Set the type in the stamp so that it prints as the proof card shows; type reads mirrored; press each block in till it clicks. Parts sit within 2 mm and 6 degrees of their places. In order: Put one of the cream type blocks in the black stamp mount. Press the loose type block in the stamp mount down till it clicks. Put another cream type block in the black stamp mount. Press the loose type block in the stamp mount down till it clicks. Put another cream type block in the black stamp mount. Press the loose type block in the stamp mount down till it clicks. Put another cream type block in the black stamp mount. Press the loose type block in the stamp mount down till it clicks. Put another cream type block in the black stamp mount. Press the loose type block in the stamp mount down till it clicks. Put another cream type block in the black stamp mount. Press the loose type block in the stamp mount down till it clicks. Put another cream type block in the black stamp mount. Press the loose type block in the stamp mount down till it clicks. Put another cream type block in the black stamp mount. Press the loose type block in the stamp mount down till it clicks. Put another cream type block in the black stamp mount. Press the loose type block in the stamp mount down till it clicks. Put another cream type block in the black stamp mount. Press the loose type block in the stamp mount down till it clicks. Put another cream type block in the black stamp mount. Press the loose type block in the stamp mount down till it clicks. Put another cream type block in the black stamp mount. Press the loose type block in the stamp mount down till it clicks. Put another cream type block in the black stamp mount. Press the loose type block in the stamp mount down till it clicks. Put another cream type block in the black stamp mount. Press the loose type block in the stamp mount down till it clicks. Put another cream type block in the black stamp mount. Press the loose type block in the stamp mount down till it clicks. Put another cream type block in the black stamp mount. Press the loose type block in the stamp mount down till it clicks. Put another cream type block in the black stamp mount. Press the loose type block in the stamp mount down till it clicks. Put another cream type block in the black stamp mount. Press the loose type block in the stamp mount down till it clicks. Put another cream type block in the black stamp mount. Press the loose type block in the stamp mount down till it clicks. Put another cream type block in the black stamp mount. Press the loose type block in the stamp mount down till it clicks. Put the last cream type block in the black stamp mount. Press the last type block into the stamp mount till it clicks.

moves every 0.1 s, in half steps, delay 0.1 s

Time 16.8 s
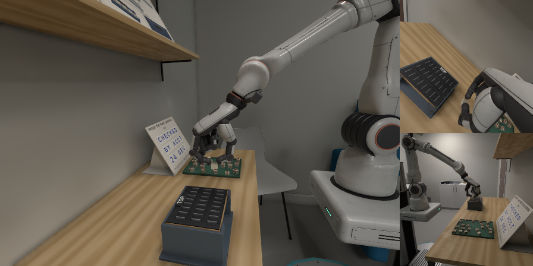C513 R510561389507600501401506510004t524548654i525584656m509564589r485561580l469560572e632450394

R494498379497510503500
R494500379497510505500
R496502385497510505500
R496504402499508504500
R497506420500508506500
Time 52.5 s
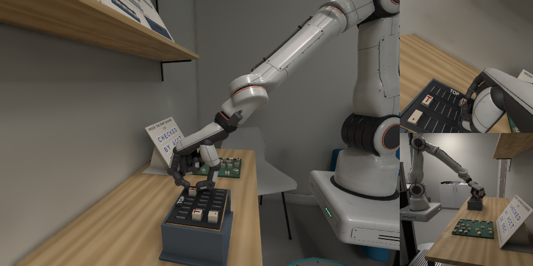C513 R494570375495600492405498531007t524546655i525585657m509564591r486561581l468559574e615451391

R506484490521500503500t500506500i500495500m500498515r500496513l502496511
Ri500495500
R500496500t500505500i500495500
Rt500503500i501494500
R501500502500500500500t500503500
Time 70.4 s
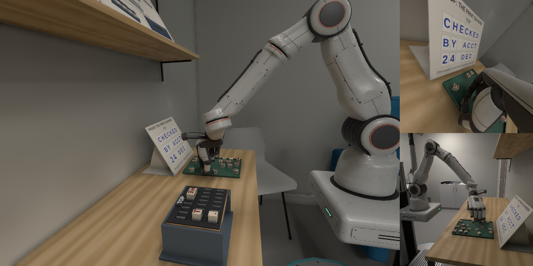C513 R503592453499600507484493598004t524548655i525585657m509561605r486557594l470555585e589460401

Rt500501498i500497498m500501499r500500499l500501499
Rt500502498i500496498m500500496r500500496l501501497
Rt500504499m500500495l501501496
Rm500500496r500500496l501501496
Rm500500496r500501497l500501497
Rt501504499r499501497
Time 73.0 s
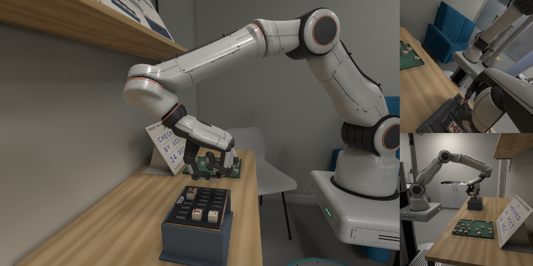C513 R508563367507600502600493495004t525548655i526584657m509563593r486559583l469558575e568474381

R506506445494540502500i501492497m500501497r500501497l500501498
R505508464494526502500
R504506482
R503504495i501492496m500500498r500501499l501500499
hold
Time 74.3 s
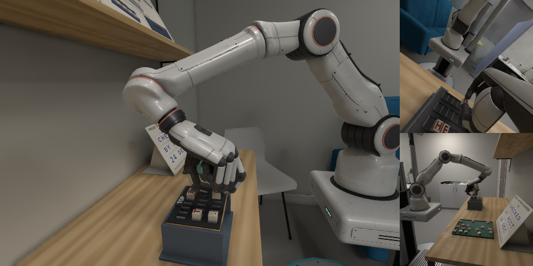C513 R509565358506600498597493475004t525548655i525583657m509564589r486560580l469559572e569474381

R504508501508498500500
R504512499506498498500
R502514501
R502512501
R502508501
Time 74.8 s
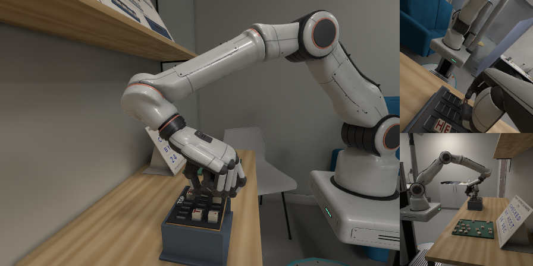C513 R509568358507600502597494476004t525548655i525583657m509564589r486560580l469559572e567476380

R502504501
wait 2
R502498501
R502500501
R502504501
R502506501
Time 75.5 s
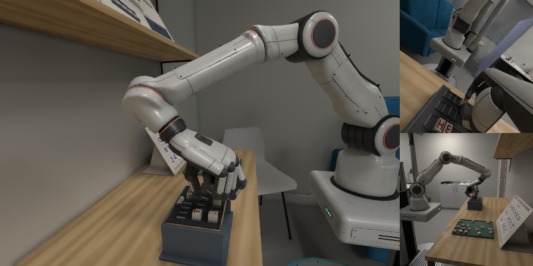C513 R509569358507600502597494477004t525548655i525583657m509564589r486560580l469559572e567476380

R502506501
R502504501
hold
hold
R502500501t500504498i501496498
R502498501t500500501i500499500
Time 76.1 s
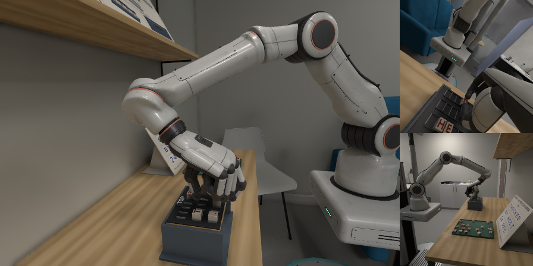C513 R509570358507600502597494476004t525548655i525583657m509564589r486560580l469559572e567476380

R502496501t500499500i500501500
R502494501t500498500i500502500
R503490503496500501500i500502500
R501484504492500502500t500504500i501496500m499498517r500497514l501496512
R501486504t500507500i501494500
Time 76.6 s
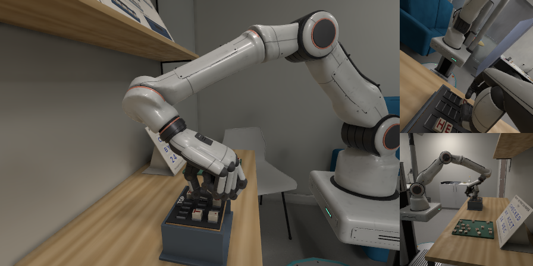C513 R509568358506600499597494477005t525547655i526584657m509562594r486559584l470557576e568475381

R502492501m500500512
Rt500504499i500494499
R502498501t500503500i500494500
R503500503t499503500i500495500
R502502501t499504500
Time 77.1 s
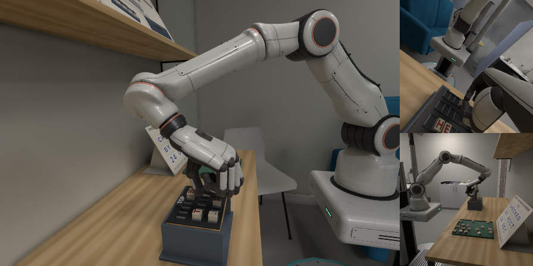C513 R509568358506600499597494477000t524555655i526575657m509562605r486557594l470555584e568475381

R502504501t500505499
R502508501t501502498i501497498m500500499
R502512501m500500496r500500497l500501497
R502518501498500501500t500501499m500499495r500500496l501501496
R502520501t500504499i500495499m500500495r500500496
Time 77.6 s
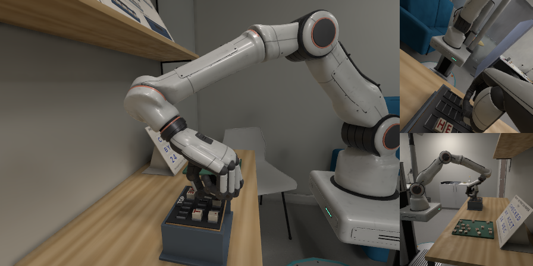C513 R509569358506600499597494476000t525556653i527574655m509562602r486558591l470556582e568475381

R501522502t501507498i501493498m500500495r500500496l501501496
R501524502m500500496r500500496
Rm500500496r500501496l500501497
Rm500500496r500501496l500501497
Rm500500496r499501496l500501497
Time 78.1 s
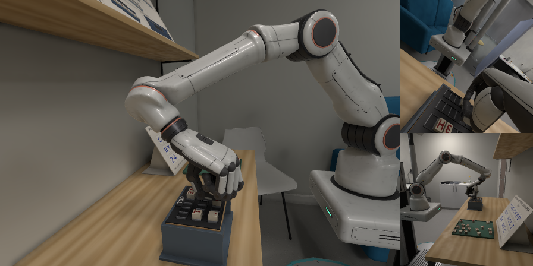C513 R509570358505600498597494476000t525557653i527573654m509562594r486558585l470557576e568475381

R501520504m500501496r499501496l500501497
R501510504
R501498504m500502498r500502498l500501498
R502492508m500501498r500502498
R502488516
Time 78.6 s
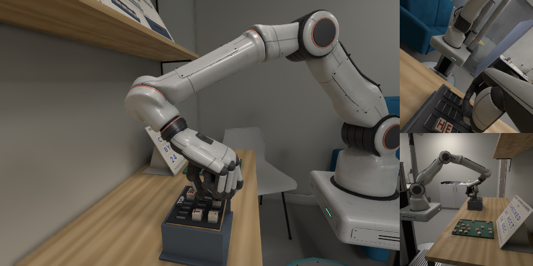C513 R509569359506600499597494477000t525557654i527573656m509564590r486560580l469559573e568475381

R503484534
R503484557500498500500
R503486586500494500500t500503498i500499498m500499504r500499502l501499502
R505488611500490500500t500495500i499507500m500499508r500499505l501499505
R504494623502484499500t500490501i498513500m499499514r500499509l502496508
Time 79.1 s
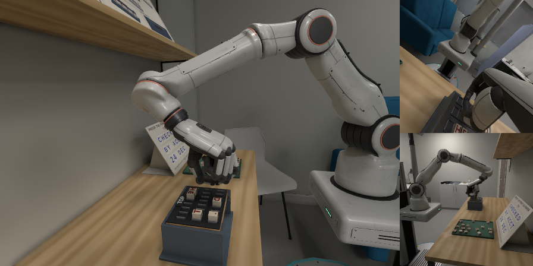C513 R510565377505600498598494481000t524556654i527575656m509563593r486559582l469558575e570472388

R505498625503480497500m499499511r500498506l501497509
R505500627503480497500m500500507r500499503
R505502627502480499500t500498500m500500503r500500503
R504504629504480499500r500500503l500500502
R504506629504480499500r500500503
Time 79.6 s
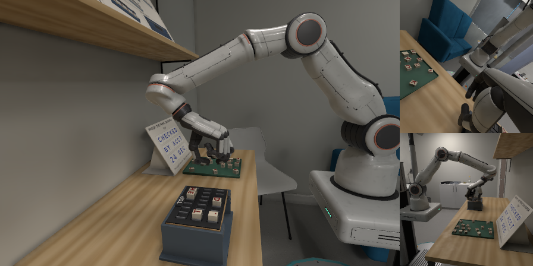C513 R510566411506600498600494499006t524547655i525586656m509562605r486558591l470555584e571472398

R503510628504480499500r500499502
R505512627504480501500r500499502
R505514625504478501500
R503514628504478499500
R503518626504480499500
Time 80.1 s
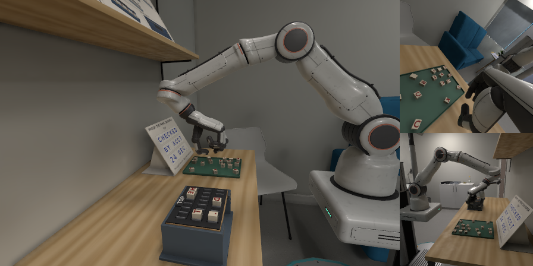C513 R511569446507600500598493518006t524546655i525586656m509562605r486557594l470555585e569474409

R505522625504480501500
R504526623503480503500
R503530617502480501500
R501536605504480501500
R502538582504484501500
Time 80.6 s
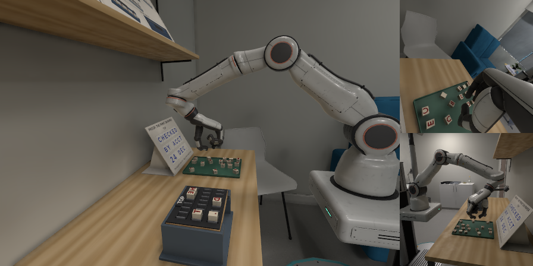C513 R512577478507600501593493535006t524546655i525586656m509562605r486557594l470555585e567481421

R501534551503488503500
R501530527503492503500
R501520510
R501510504
R500502500
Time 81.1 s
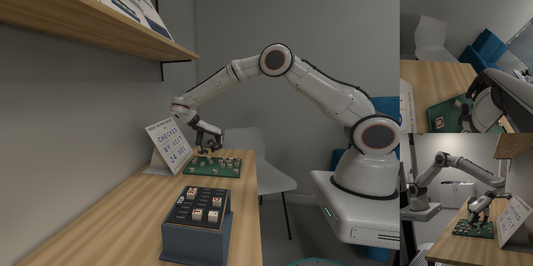C513 R512584486506600502591494541006t524546655i525586656m509562605r486557594l470555585e566484424

hold
hold
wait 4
R501498498
hold
hold
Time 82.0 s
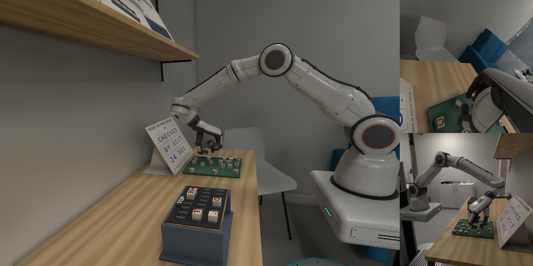C513 R512585486506600502591494541006t524546655i525586656m509562605r486557594l470555585e566483424

hold
R501506504
R500516508500504500500
R499520511
R498522509500504500500
R499518504
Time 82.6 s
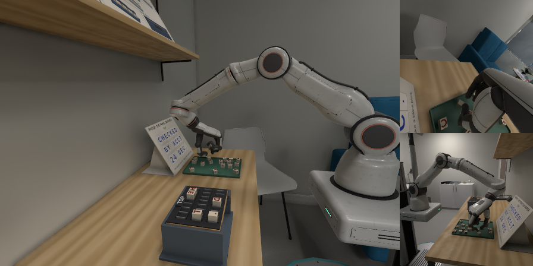C513 R512588488506600502592493539006t524546655i525586656m509562605r486557594l470555585e564487426

R502516499
R501510498
R501506498
hold
hold
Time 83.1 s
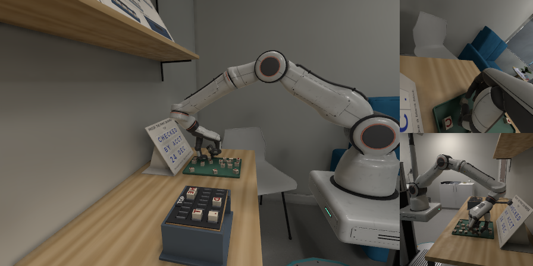C513 R511592488506600502592493538006t524546655i525586656m509562605r486557594l470555585e563488426

hold
Rt500505500i500495500
hold
Rt500504500i501495500
Rt500499499i500499499
Rt500502498i500497498m500500498r500500499l500501499
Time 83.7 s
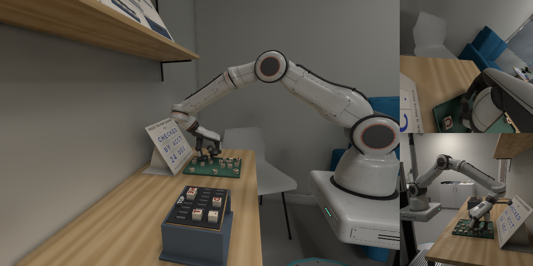C513 R511592488506600502592493538001t524550655i526583657m509562605r486557594l470555585e563488426

Rt501504497i501495497m500499495r500500496l501501496
Rt501503499i501497499r500500496
Rm500500495r500500496l501501496
Rt500504499i500497499m500500496r500501496l500501497
Ri500496499m500501496l500501497
